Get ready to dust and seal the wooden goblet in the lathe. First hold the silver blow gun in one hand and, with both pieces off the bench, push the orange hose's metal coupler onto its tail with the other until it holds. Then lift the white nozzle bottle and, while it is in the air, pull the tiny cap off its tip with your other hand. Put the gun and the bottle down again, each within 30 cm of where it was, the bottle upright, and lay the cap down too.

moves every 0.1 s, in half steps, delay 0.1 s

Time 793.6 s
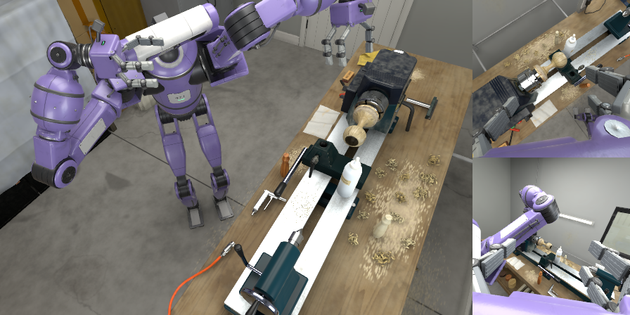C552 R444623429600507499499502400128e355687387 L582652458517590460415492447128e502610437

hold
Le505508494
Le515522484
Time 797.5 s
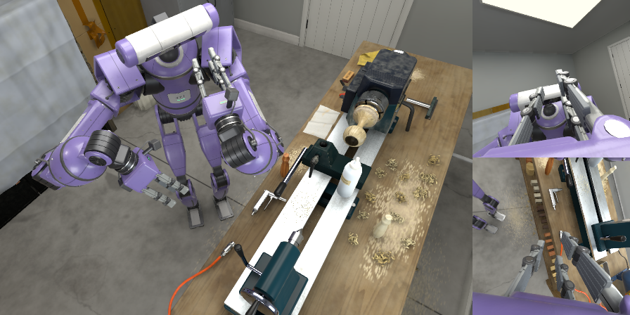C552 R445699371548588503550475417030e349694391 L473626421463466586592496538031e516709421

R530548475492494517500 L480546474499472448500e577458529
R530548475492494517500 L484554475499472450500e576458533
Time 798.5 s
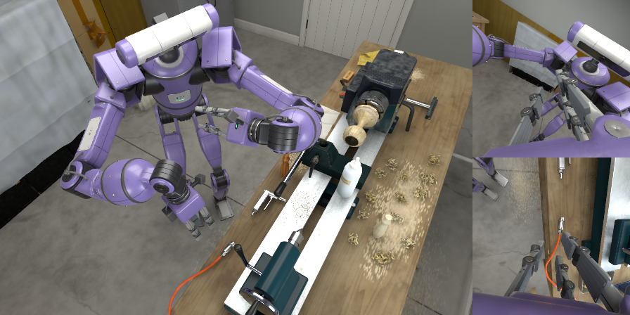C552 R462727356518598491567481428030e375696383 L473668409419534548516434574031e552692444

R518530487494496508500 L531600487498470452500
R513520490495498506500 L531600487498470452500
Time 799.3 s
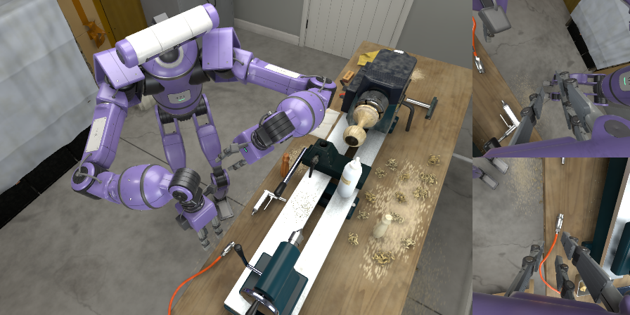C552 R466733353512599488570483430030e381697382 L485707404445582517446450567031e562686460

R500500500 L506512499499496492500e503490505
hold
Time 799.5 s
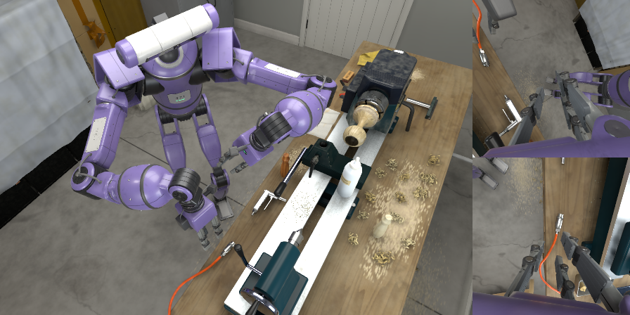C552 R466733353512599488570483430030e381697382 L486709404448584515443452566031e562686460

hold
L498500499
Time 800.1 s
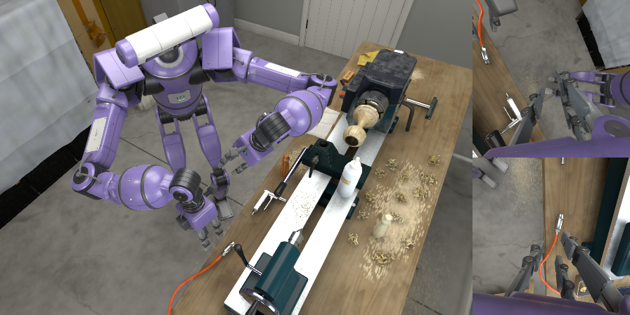C552 R467734353512598488570483430030e382697383 L487713404451586513440456567031e563685462

R517528501500498500500 L533576506489490476500
R521538499 L538590510488488470500
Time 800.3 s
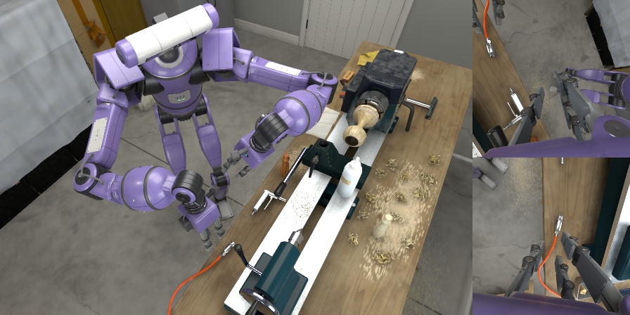C552 R468736353512599488570483430030e382698383 L490719404456589509435462566031e564685464

R526546500500498500500 L542594508487486469500
R527550501498496499500 L546592501487486469500
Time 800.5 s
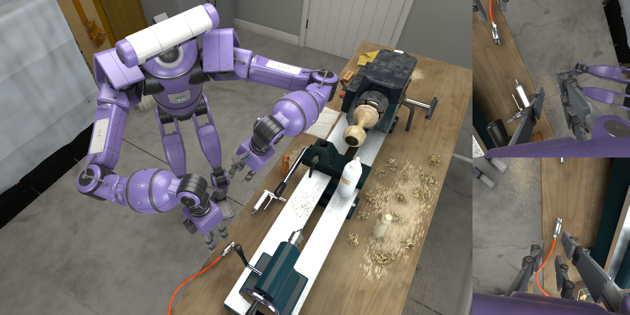C552 R471741353512599488570483431030e384700383 L494729405467594503428473564031e566686468

R527546501 L549586491487488469500
R523538500500498500500 L549576481487488472500
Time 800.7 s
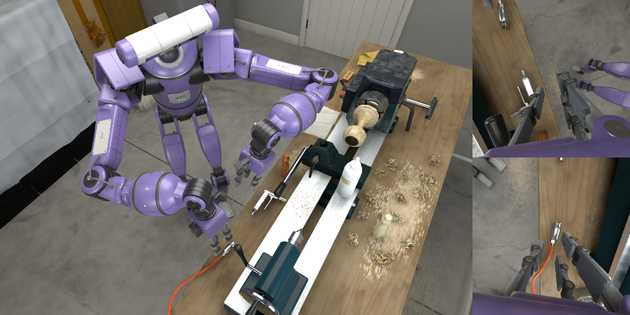C552 R474747354513598488571483432030e386702384 L500739405478598497423485561031e567687471

R516530500 L547562476489490476500
R510520500 L535540479493494484500
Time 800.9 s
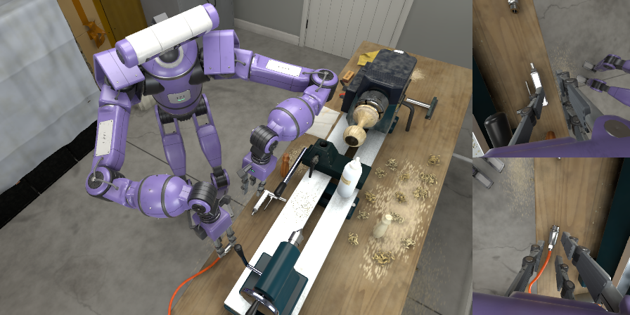C552 R476750354512599489572483433030e388704384 L505747403489599491419496558031e567689472

R504510501 L521522486496496489500
R502504501 L509508495
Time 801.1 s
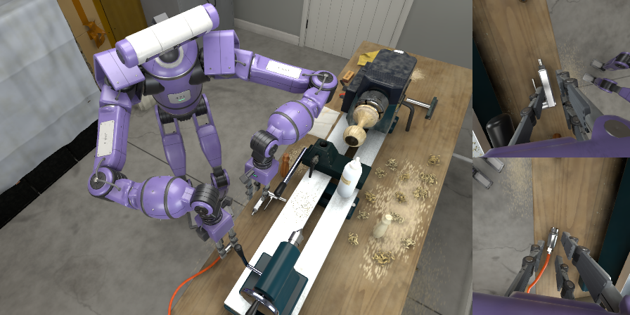C552 R477752354512599488572483433030e390705384 L509751401494599489418501557031e567691472

L501502498
hold
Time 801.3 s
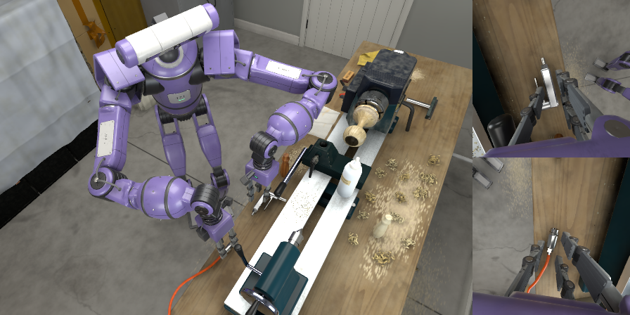C552 R477753354513599488572483433030e390705385 L509752400496599488417503556031e566691472

L500500500
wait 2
R501500498500498500500 L500502500
R501504498 L503504500500498500500
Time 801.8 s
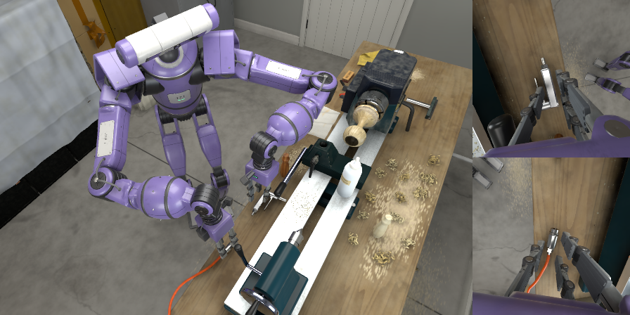C552 R477753354513599488572483433030e390705385 L509752400496599488418503556031e566691472

R503508500500498500500 L503508500
R501510498 L501510498
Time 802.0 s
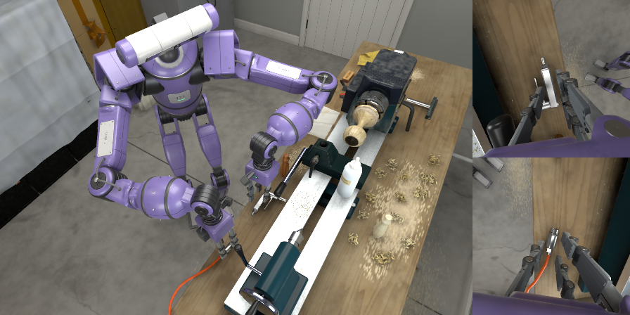C552 R477753354513599488573483433030e390706385 L510752400496599488417503556031e566691472

R501512498 L500512500
R501512498 L500512500
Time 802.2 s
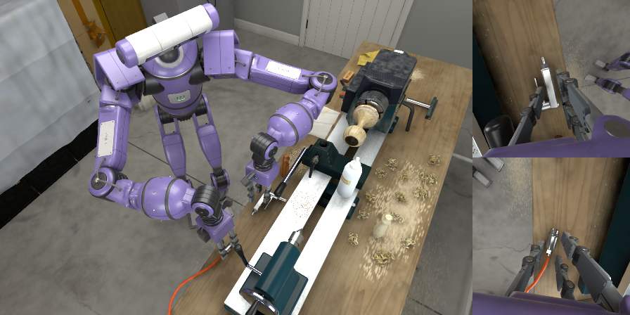C552 R478754353513598488573483434030e390706385 L510754400496599488417503556031e566692472

R501512498 L500510500
R501510498 L500510500
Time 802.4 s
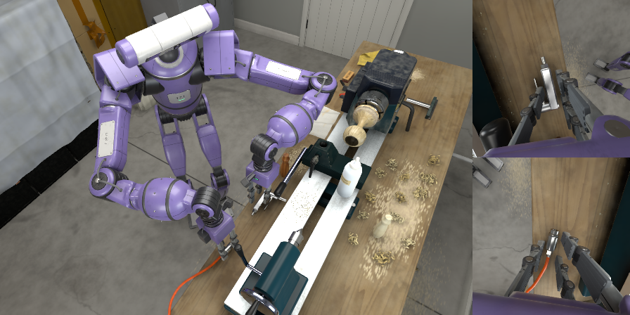C552 R478755353513599488573483434030e390706385 L510755400496599488417503556031e566692472

R501510498 L500512500
R501510498 L500512500
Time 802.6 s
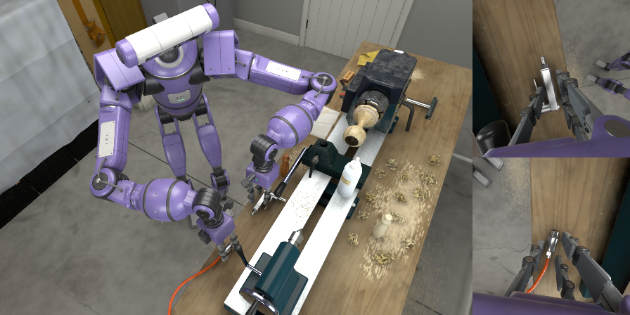C552 R478757353513599489573483434030e390707385 L510756400496599488417503556031e566693472

R501512498 L500510500
R501512498 L500510500
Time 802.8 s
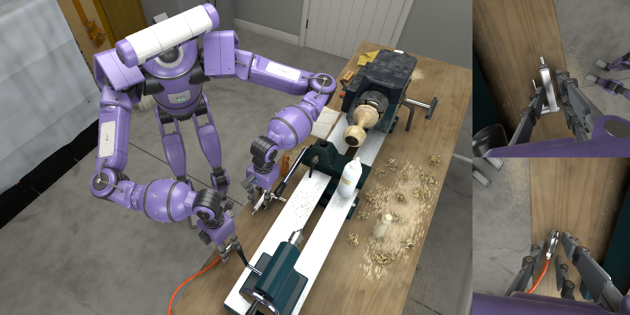C552 R478758353513599489573483434030e390708385 L510758400496599488417503556031e566694472

R501512498 L500510500
R501510498 L500510500
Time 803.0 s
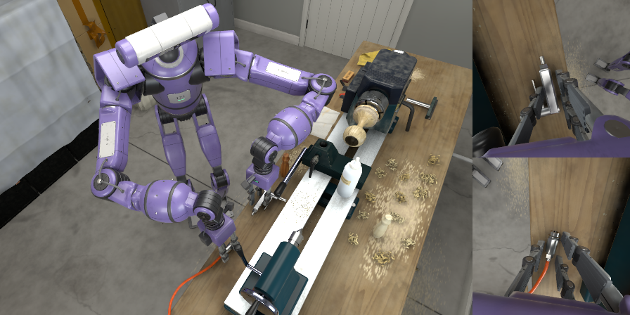C552 R478759353513599489573483434030e391708385 L510759400496599488417503556031e566695472

R500500500 L500498500
hold
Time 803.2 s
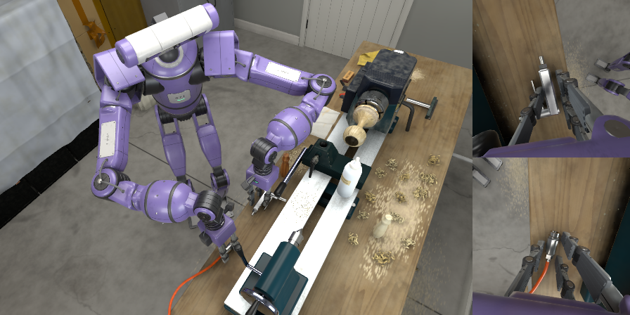C552 R478759353513599488573483434030e391708385 L510759400496599488417503556031e566695472

hold
hold
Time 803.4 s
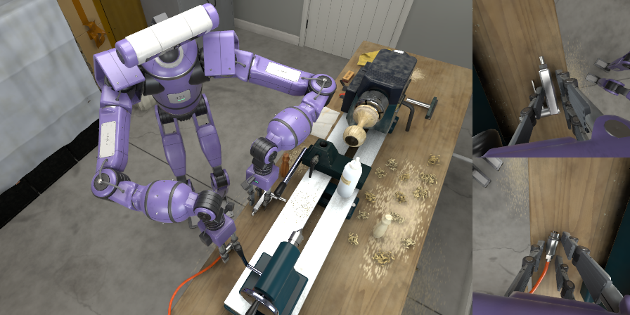C552 R478759353513599489573483434030e391708385 L510759400496599488417503556031e566694472

hold
hold
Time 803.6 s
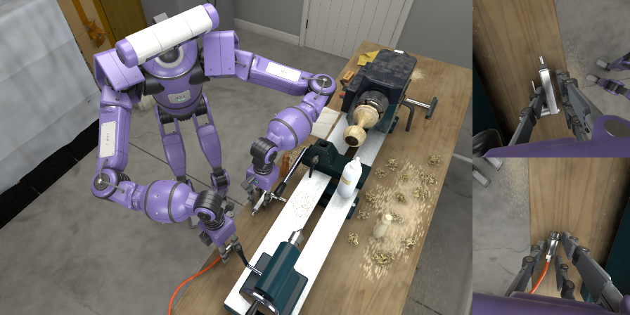C552 R478759353513599488573483434030e391708385 L510759400496599488417503556031e566694472

R500500500500500500470 L500500500500500500469
hold
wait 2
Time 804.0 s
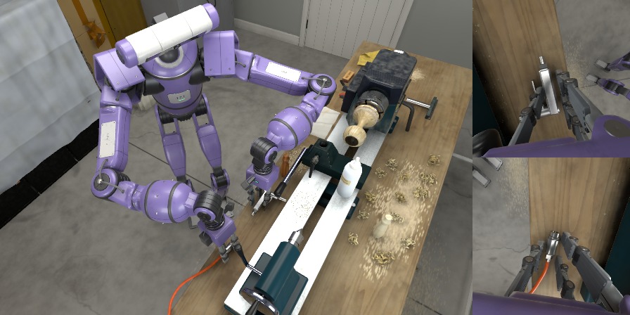C552 R478759353513599488573483434025e391708385 L510759400496599488417503556029e566694472

hold
hold
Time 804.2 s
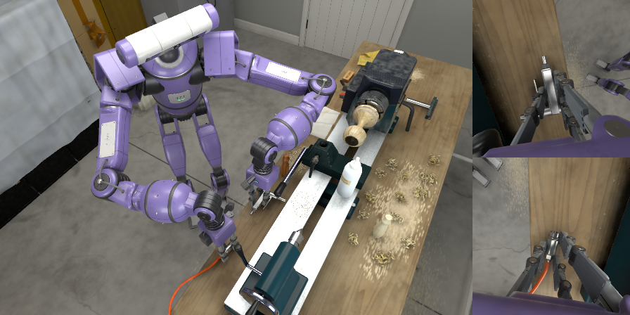C552 R478759353513599488573483434020e391708385 L510759400496599488417503556022e566694472

hold
hold
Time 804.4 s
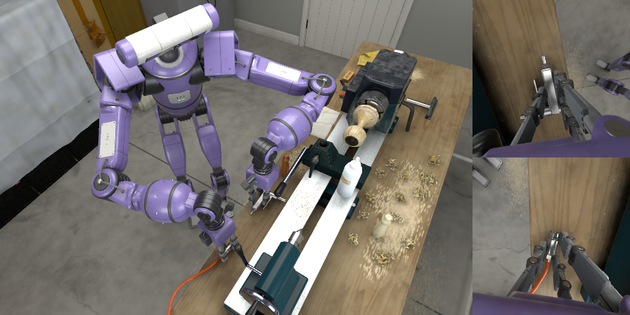C552 R478759353513599489573483434020e391708385 L510759400496599488417503556022e566694472

R500490500 L500494500
R500476500496500499500 L500486500
R497456503493498497500 L498470499499500502500
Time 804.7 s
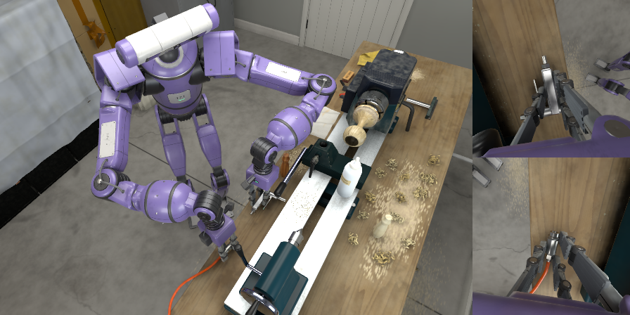C552 R478759353513599489573483434020e391708385 L510758400496599488417503556022e566694472

R495444509487498494500 L494460501497502503500
R490446515479496491500 L481456505497504510500
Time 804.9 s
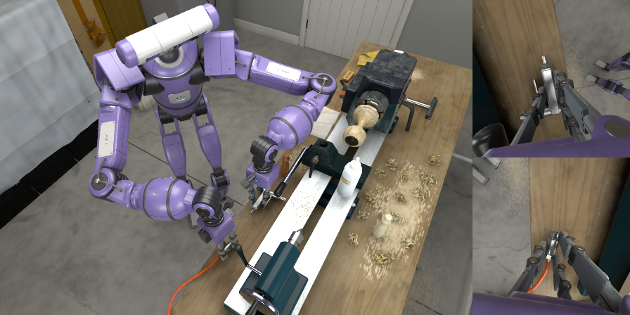C552 R478754353514598486573480435020e389706385 L510756400495599488417503556022e566693472

R488458521473494489500 L465458508497506516500
R487466523470494489500 L457466509496506520500
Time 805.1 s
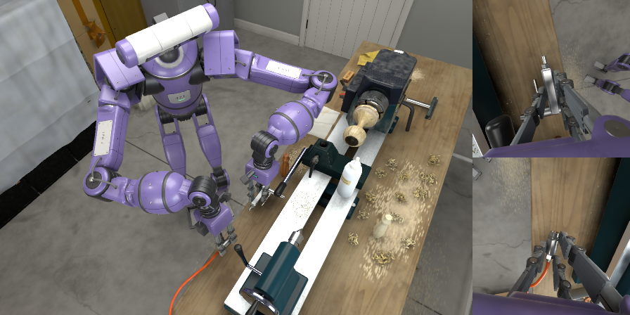C552 R477747355519595475573470439020e382704384 L507749401490599487418499557022e567690474

R486468524472494490500 L454476506497508523500
R487470523472494490500 L460484501497508523500
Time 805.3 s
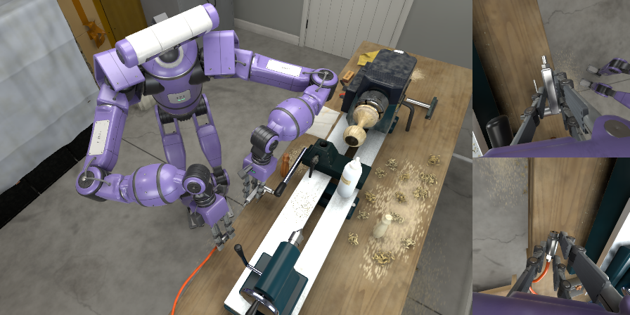C552 R476744357522592467573462443020e380704384 L503747401484598486419495559022e567690475

R488470524470494489500 L468486489494508523500
R489470527472496487500 L483490473494508523500
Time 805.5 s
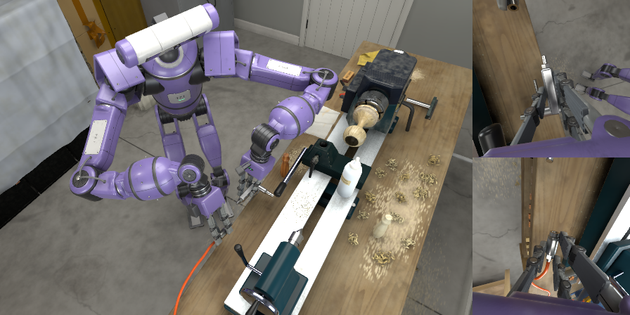C552 R474740360527586458572453450020e375704385 L498745402475596485422489562022e568691476

R490472528473496489500 L495492462497508523500
R502482532476496491500 L498494458498508519500
